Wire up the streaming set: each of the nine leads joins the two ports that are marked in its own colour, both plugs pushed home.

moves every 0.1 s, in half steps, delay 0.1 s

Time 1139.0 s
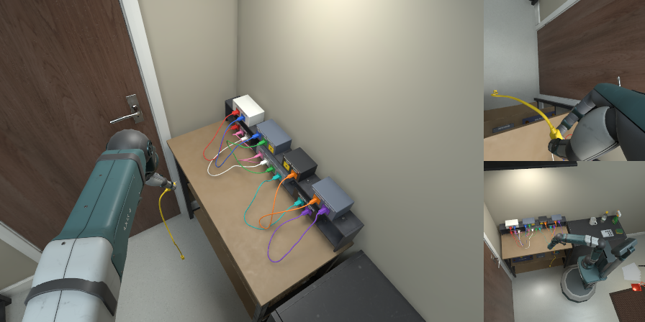C549 R456647354553583518421541546001t515534624i516557626m507544564e462583247

hold
hold
hold
hold
hold
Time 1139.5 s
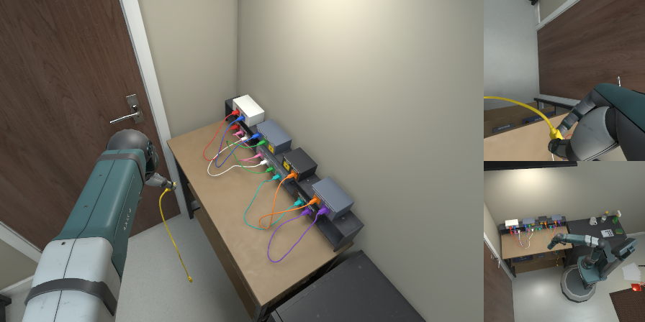C549 R456647354553583518421541546001t515534624i516557626m507544564e462583247

hold
hold
hold
hold
hold
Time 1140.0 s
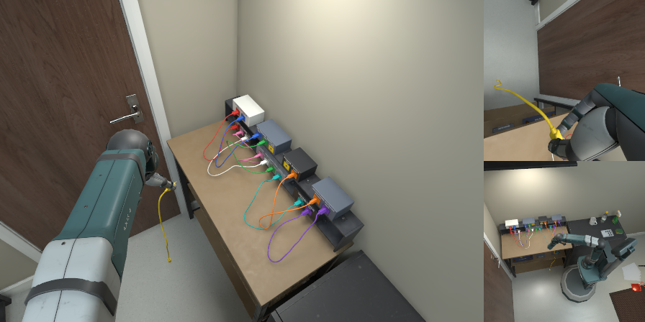C549 R456647354553583518421541546001t515534624i516557626m507544564e462583247

hold
hold
hold
hold
hold
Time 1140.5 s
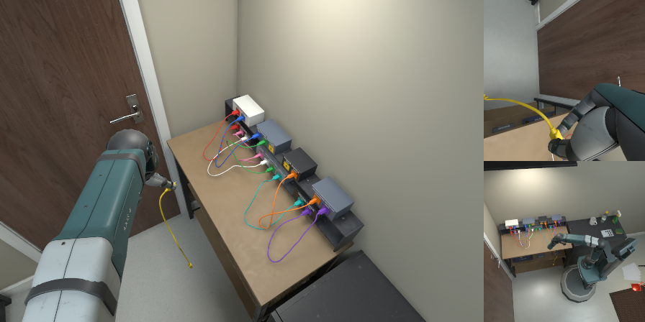C549 R456647354553583518421541546001t515534624i516557626m507544564e462583247

hold
hold
R501498502t500506498i501492497
R502494503503500500500t500507498m500501499
R506488508503502500500t501508498i502491497
